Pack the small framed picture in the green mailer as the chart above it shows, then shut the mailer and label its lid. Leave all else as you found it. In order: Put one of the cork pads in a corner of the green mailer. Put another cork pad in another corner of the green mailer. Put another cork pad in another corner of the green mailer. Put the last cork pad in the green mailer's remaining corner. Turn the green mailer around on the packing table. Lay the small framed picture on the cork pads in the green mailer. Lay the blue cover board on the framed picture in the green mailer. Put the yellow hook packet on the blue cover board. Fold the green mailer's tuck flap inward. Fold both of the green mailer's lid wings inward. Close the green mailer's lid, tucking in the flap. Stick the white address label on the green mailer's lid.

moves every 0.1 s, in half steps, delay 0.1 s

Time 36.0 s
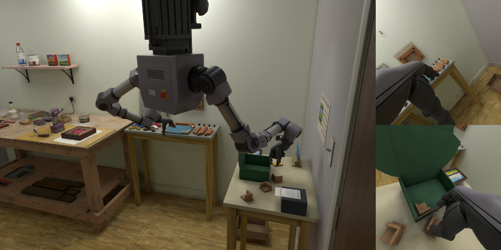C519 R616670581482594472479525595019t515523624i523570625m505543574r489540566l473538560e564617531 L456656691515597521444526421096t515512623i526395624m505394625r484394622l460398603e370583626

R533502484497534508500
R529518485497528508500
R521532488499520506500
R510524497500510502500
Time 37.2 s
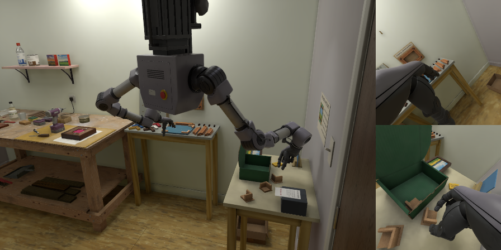C519 R623675577467591476504527596019t515523624i523570625m505543574r489540566l473538560e570613530 L456656691515597521444526421096t515512623i526395624m505394625r484394622l460398603e370583626

R498554500
R498554500
R500546500
R500536500
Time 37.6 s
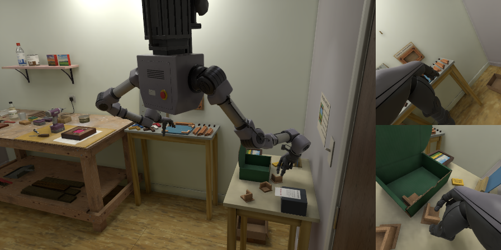C519 R623686577467591476504527596019t515523624i523570625m505543574r489540566l473538560e570613534 L456656691515597521444526421096t515512623i526395624m505394625r484394622l460398603e370583626

R502524500
R500512500
hold
hold
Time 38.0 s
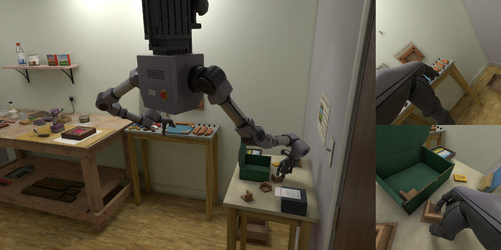C519 R623692577467591476504527596019t515523624i523570625m505543574r489540566l473538560e571611538 L456656691515597521444526421096t515512623i526395624m505394625r484394622l460398603e370583626

Rt500502500i500499500
Rt500505500i500495500
hold
Rt500504500i500495500
Rt500504500i500495500
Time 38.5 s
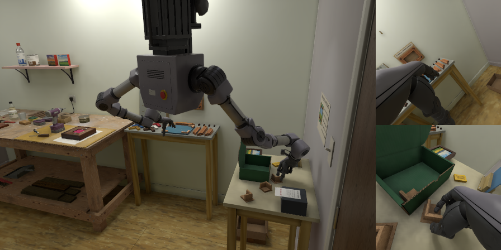C519 R623692577467591476504527596012t515527624i522566626m505543574r489540566l473538560e571611537 L456656691515597521444526421096t515512623i526395624m505394625r484394622l460398603e370583626

Ri500495500
Rt500504500i500495500
Rt500504500i500495500
Rt500504500i500495500
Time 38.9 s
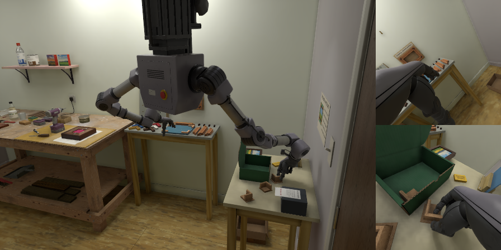C519 R623692577467591476504527596005t515531624i522560626m505543574r489540566l473538560e571611537 L456656691515597521444526421096t515512623i526395624m505394625r484394622l460398603e370583626

Rt500504500i500495500
Rt500502500
Rt500503499i500496498m500500499l500500499
Rt500508497i499492496m500500497r500500497l500500498
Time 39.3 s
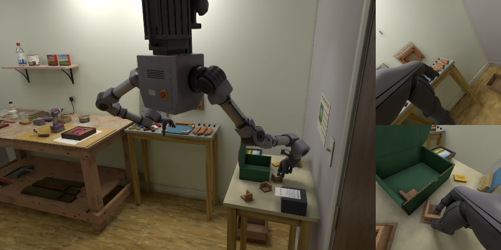C519 R623691577467591476504527596001t515533625i521557626m505543574r489540566l473538560e571611537 L456656691515597521444526421096t515512623i526395624m505394625r484394622l460398603e370583626

Rt501512496i499489495l500500497
Ri499490496m500500497r500500497
Rm500500497r500500497l500500498
Rt503510497i499490496m500500497l500500498
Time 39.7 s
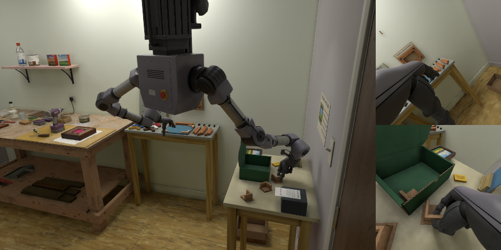C519 R623692577467591476504527596000t514535624i521556625m505543571r489540563l473538557e571611537 L456656691515597521444526421096t515512623i526395624m505394625r484394622l460398603e370583626

Rm500500497r500500497l500500498
hold
R500498500m500500497r500501497l500501498
R502478500
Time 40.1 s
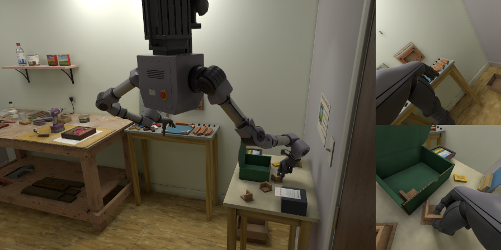C519 R623691577467591476504527596000t514535624i521556625m505543567r489540559l473538555e571611537 L456656691515597521444526421096t515512623i526395624m505394625r484394622l460398603e370583626

R504454500500502500500m500500497r500501498l500501498
R506428497504506500500
R504414498506512497500m500501498r500501499l500501498
R492412501510520497500
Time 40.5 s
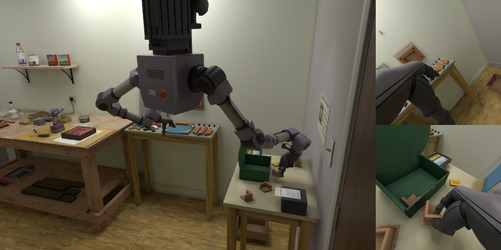C519 R624680577468592478507526596000t515535624i521556625m505543564r488542557l472539552e570613532 L456656691515597521444526421096t515512623i526395624m505394625r484394622l460398603e370583626

R475422509516526498500
R443452516516526502500
R418480525515524504500
R403500533513522505500
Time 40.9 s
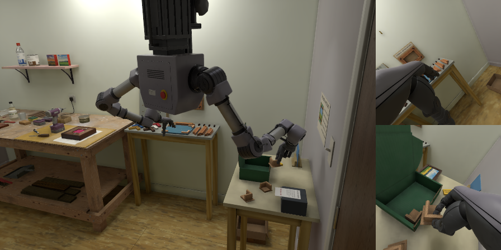C519 R616667580467594492525516596000t515535624i521556625m505544563r488542556l472540551e563617516 L456656691515597521444526421096t515512623i526395624m505394625r484394622l460398603e370583626

R403504533507520505500
R414492527494518505500
R426478524482518504500
R433484527480516504500
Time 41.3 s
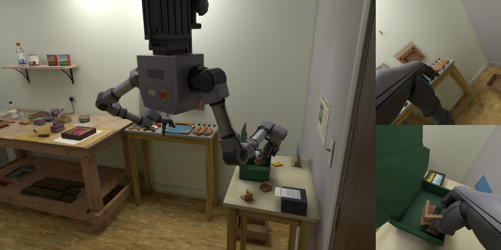C519 R597665586464593498538517591000t515535624i521556625m505544563r488542556l472540551e546623512 L456656691515597521444526421096t515512623i526395624m505394625r484394622l460398603e370583626

R435500533483512506500
R447520530488506505500
R462528522
R479522512
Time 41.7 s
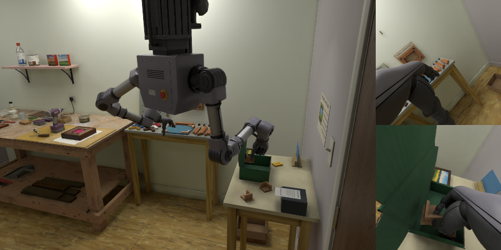C519 R584667592460591492544527586000t515535624i521556625m505544563r488542556l472540551e532627526 L456656691515597521444526421096t515512623i526395624m505394625r484394622l460398603e370583626

hold
hold
hold
R500514500500502500500
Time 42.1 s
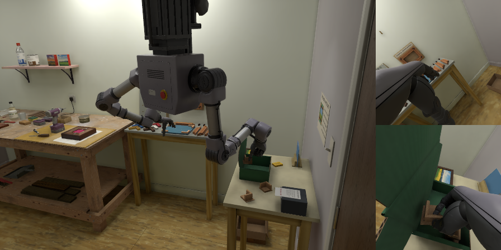C519 R583668593460591491544527586000t515535624i521556625m505544563r488542556l472540551e528628528 L456656691515597521444526421096t515512623i526395624m505394625r484394622l460398603e370583626

R500530500500506500500
R498550500500510500500
R498560502500510500500
R498558502500508500500t504510497m500501499r500501499
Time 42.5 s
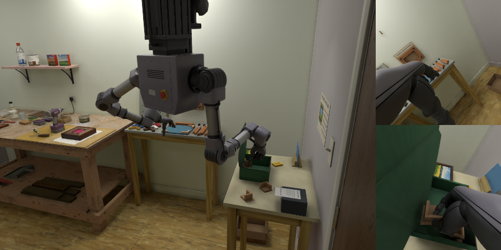C519 R582676594460591493548527583000t515535624i521556625m505544563r488542556l472540551e527628528 L456656691515597521444526421096t515512623i526395624m505394625r484394622l460398603e370583626

R500552502500508500500
R500546500
R500540500
R500528500
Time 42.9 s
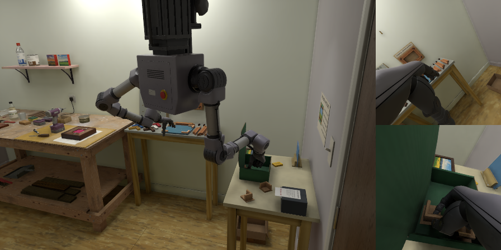C519 R582687594459591495551528581000t516535624i521556625m505545562r488543556l472540551e526628529 L456656691515597521444526421096t515512623i526395624m505394625r484394622l460398603e370583626

R500520500t501508498i499492497
Rt501503499i500497499
R500502500t500499500i500501500
hold
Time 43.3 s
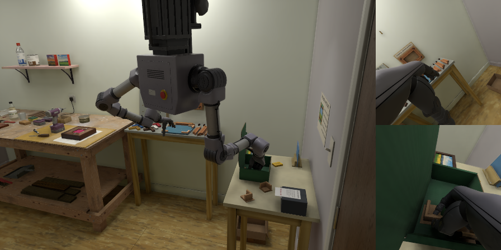C519 R582690594459591495551528581002t516534624i521556625m505545562r488543556l472540551e526628529 L456656691515597521444526421096t515512623i526395624m505394625r484394622l460398603e370583626

Rt500499500i500501500
Ri500501500
Rt500497500i500503500
Rt500496500i500503500
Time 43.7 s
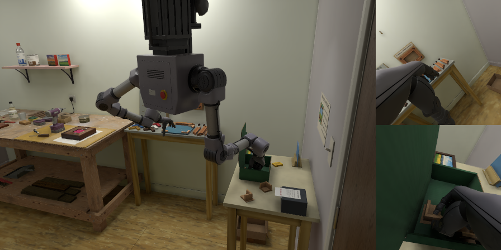C519 R582690594459591495551528581004t515533624i521558625m505545562r488543556l472540551e526628529 L456656691515597521444526421096t515512623i526395624m505394625r484394622l460398603e370583626

Ri500504500m500499502r500499502l500499502
Rt500499500i500503500m500498507r500498506l500499504
R500498502i500503500m500499508r500497506l500499504
R500480504502500502500m500499507r500498506l500499505
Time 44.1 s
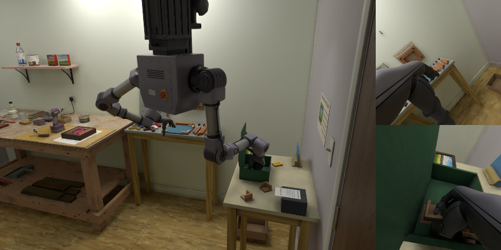C519 R582690594459591495551528581009t515529624i522562625m505543567r488541560l473539554e526628529 L456656691515597521444526421096t515512623i526395624m505394625r484394622l460398603e370583626

R503462508505498506500t500498500i500502500m500500505r500499505l500499504
R506472519511492513500t500495500i501505500l500499503
R510490535518488522500t500493500i501506500m500500502
R510500541521486528500m500500501r500500501l500500501
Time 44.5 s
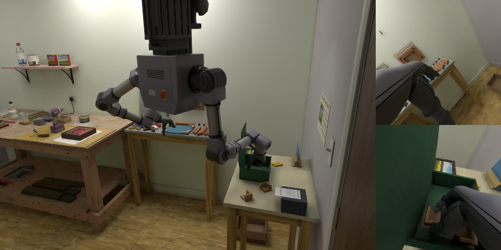C519 R583685597453589499546526585014t515526624i522567625m505543573r489540565l473538559e529628529 L456656691515597521444526421096t515512623i526395624m505394625r484394622l460398603e370583626

R510504539521488526500
R507522527516492518500
R503538512509496509500
R495532492502498504500
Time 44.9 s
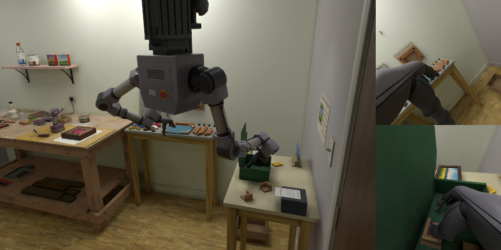C519 R584688605440580505536521591019t515523624i523570625m505543574r489540566l473538559e541625533 L456656691515597521444526421096t515512623i526395624m505394625r484394622l460398603e370583626

R490516481
R487506475
R485502475
R488500479
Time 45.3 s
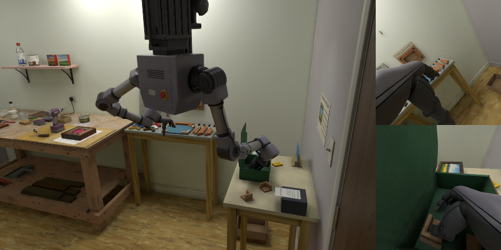C519 R582691601439579505535521591019t515523624i523570625m505543574r489540566l473538559e542625531 L456656691515597521444526421096t515512623i526395624m505394625r484394622l460398603e370583626

R492500483
hold
hold
R503500506
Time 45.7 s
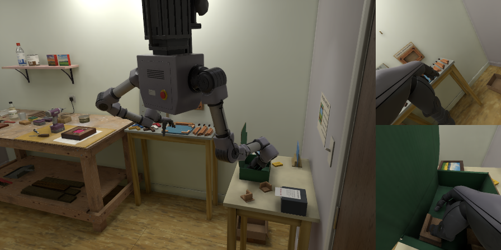C519 R580691598439579505535521591019t515523624i523570625m505543574r489540566l473538559e540626527 L456656691515597521444526421096t515512623i526395624m505394625r484394622l460398603e370583626

R501500508
R492500505
R484500500
hold
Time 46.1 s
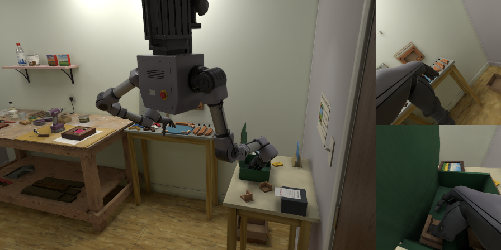C519 R580691599439579505535521591019t515523624i523570625m505543574r489540566l473538559e539626528 L456656691515597521444526421096t515512623i526395624m505394625r484394622l460398603e370583626

hold
R508498503
R517496506
hold
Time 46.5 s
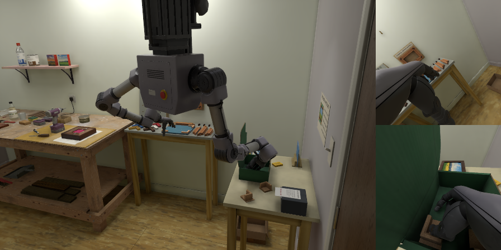C519 R580691599439579505535521591019t515523624i523570625m505543574r489540566l473538559e538626528 L456656691515597521444526421096t515512623i526395624m505394625r484394622l460398603e370583626

hold
R500500500
hold
hold
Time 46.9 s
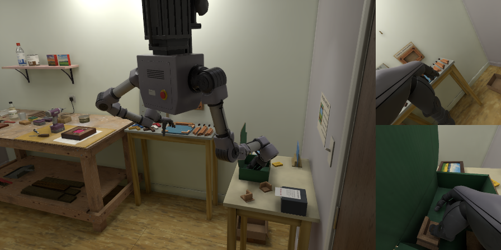C519 R581691599439579505535521591019t515523624i523570625m505543574r489540566l473538559e540626529 L456656691515597521444526421096t515512623i526395624m505394625r484394622l460398603e370583626

hold
R500476498500498498500
R501450494499496494500
R504438483500492484500
R507438475499486476500
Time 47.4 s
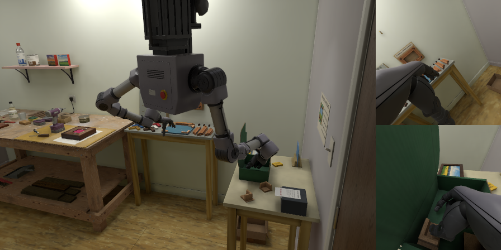C519 R581686599441581504534521592019t515522624i523570625m505543574r489540566l473538559e539626527 L456656691515597521444526421096t515512623i526395624m505394625r484394622l460398603e370583626

R509446469501484472500
R510456465505482469500
R510468459507482469500
R510474459509484469500
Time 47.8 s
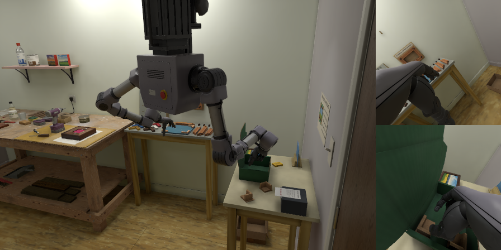C519 R584674593458591500528513595019t515522624i523570625m505543574r489540566l473538559e535627519 L456656691515597521444526421096t515512623i526395624m505394625r484394622l460398603e370583626

R509478457511484471500
R509482455513484470500
R511488453513486468500
R509496457513486470500
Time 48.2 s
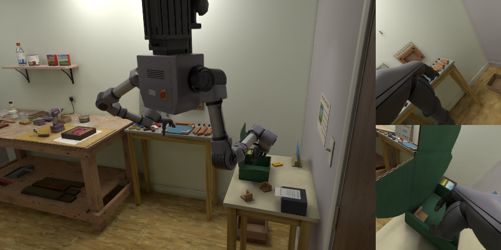C519 R587670583480598503518500598019t515522624i523570625m505543574r489540566l473538559e533624504 L456656691515597521444526421096t515512623i526395624m505394625r484394622l460398603e370583626

R509500457515486470500
R511504457515486470500
R509506455515488470500
R509504457517488468500
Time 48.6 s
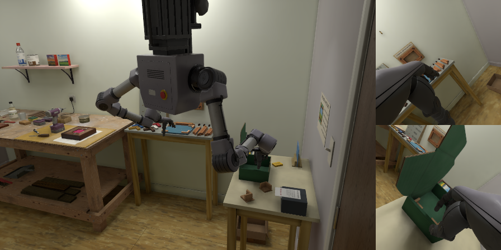C519 R590669574502599512506487599019t515522624i523570625m505543574r489540566l473538559e533618487 L456656691515597521444526421096t515512623i526395624m505394625r484394622l460398603e370583626

R509502451517488468500
R509502449515488472500
R507516457514490478500
R507530469510494485500
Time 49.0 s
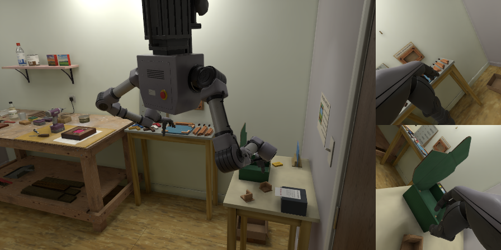C519 R592670565522594525493476597019t515522624i523570625m505543574r489540566l473538559e535607471 L456656691515597521444526421096t515512623i526395624m505394625r484394622l460398603e370583626

R502522486505498491500
R502508496
hold
hold
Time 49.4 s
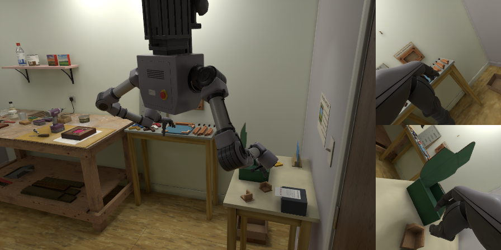C519 R593674561528591530488472595019t515522624i523570625m505543574r489540566l473538559e536603468 L456656691515597521444526421096t515512623i526395624m505394625r484394622l460398603e370583626

R500516500
R500532500500498500500
R498546500
R498554500
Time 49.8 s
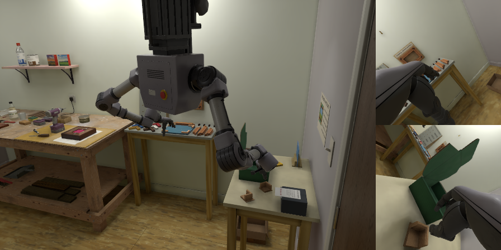C519 R593678561528591530487472595019t515522624i523570625m505543574r489540566l473538559e535605469 L456656691515597521444526421096t515512623i526395624m505394625r484394622l460398603e370583626

R500552500
R500548500
R500536500
R500524500
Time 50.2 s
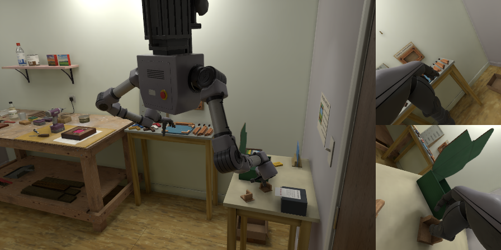C519 R593689561528591530487472595019t515522624i523570625m505543574r489540566l473538559e533610475 L456656691515597521444526421096t515512623i526395624m505394625r484394622l460398603e370583626

R500512500
R500504498
hold
R500500498500498500500t500501500i500499500
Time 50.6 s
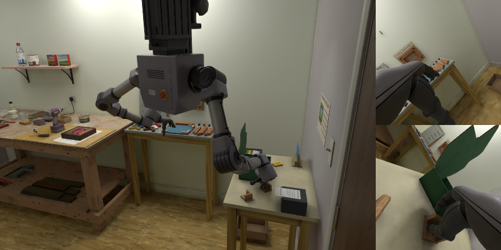C519 R593691561528591530487472595019t515522624i523570625m505543574r489540566l473538559e533612478 L456656691515597521444526421096t515512623i526395624m505394625r484394622l460398603e370583626

R500500500t500505500i500496500
hold
Ri500496500
Rt500503500i500496500
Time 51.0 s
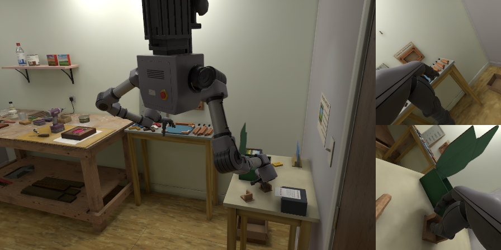C519 R593691561528591530487472595013t515527624i522566625m505543574r489540566l473538559e533612477 L456656691515597521444526421096t515512623i526395624m505394625r484394622l460398603e370583626

Rt500503500i500496500
Rt500503500i500496500
Rt500503500i500496500
Rt500503500i500496500
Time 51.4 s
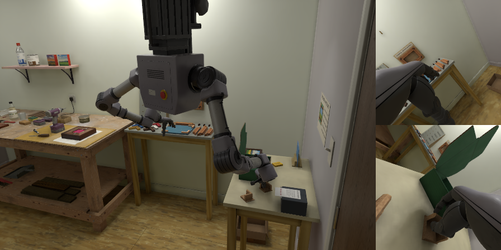C519 R593691561528591530487472595007t515530624i522562625m505543574r489540566l473538559e533612477 L456656691515597521444526421096t515512623i526395624m505394625r484394622l460398603e370583626

Rt500503500i500496500
Rt500503500i500495500
Rt500503500i500495500
Rt500504500i500495500
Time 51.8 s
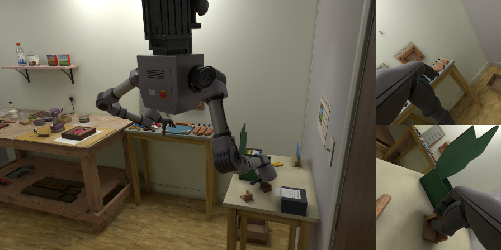C519 R593691561528591530487472595002t515533624i521557626m505543574r489540566l473538559e533612477 L456656691515597521444526421096t515512623i526395624m505394625r484394622l460398603e370583626

Rt500502499i500497498
Rt501507498i500493497m500500498r500500498l500500498
Rt501511496i499489495m500500497r500500497
Ri499490496m500500497r500500497l500500497
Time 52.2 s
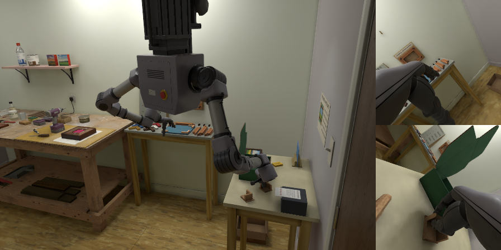C519 R593691561528591530487472595000t515534624i521555625m505543573r489540565l473538558e533612477 L456656691515597521444526421096t515512623i526395624m505394625r484394622l460398603e370583626

Rt502511497i499490496m500500497r500500497
Rm500500497r500500497l500500498
Rm500500497r500500497l500500498
hold
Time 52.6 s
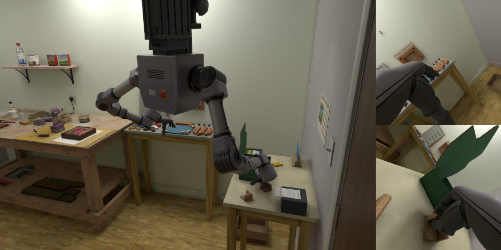C519 R593691561528591530487472595000t514535624i521555625m505543569r489540561l473538555e533612477 L456656691515597521444526421096t515512623i526395624m505394625r484394622l460398603e370583626

R500496500m500500497r500501497l500501498
R500476500
R500452500500498500500m500500497r500501498l500501498
R496430504500494500500
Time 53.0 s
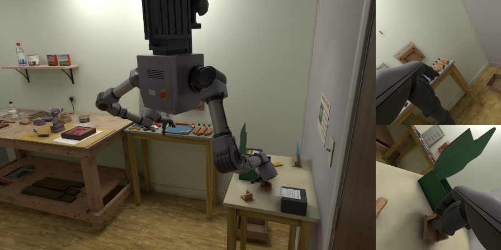C519 R593688561527591530486472595000t514535624i521555625m505543565r488541558l473539553e533611476 L456656691515597521444526421096t515512623i526395624m505394625r484394622l460398603e370583626

R493416511500490498500m500501498r500501499l500501498
R486414524500480498500
R484422536500472498500
R485440550502466498500t503510497m500501499r500501499l500501500
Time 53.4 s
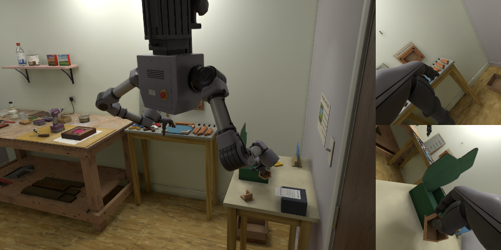C519 R591671564525591533476473593000t514535624i521555625m505544563r488542557l472540551e538604469 L456656691515597521444526421096t515512623i526395624m505394625r484394622l460398603e370583626

R488462560502466500500
R494480573504464504500
R501494582504464504500
R504502592504464504500
